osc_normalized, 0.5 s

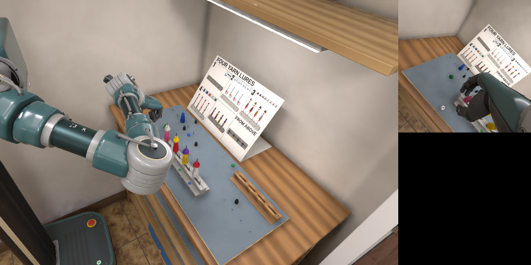R 440 12 150, 0 0 -100, 92 39 0, 29, tips 15 24 125, 24 69 125, 6 68 125, -10 40 66, -22 39 59. Camera 239 -706 750, 39 65 -66, 89 -44 10

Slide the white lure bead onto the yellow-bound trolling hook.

[-0.045, 0.014, -0.557, -0.006, 0.003, -0.003, 0.38, 0.000, 0.000, 0.000, 0.000, 0.000, 0.000, 0.000, 0.000, 0.000, 0.000, 0.000, 0.000, 0.000, 0.000, 0.000]
